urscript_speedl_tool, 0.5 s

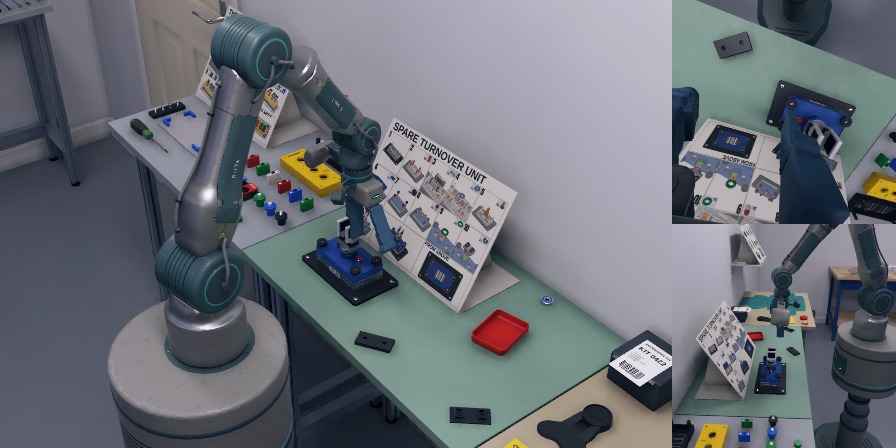R 22 1180 1613, 1 100 -2, -61 2 79, 90. Base. Camera 2218, -1 58 81, 100 2 0

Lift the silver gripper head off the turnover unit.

speedl(in_tool([-0.060, 0.184, 0.009, 0.00, 0.00, 0.07]), a=5)
rq_move(0)
set_base([0.000, 0.000, 0.000])
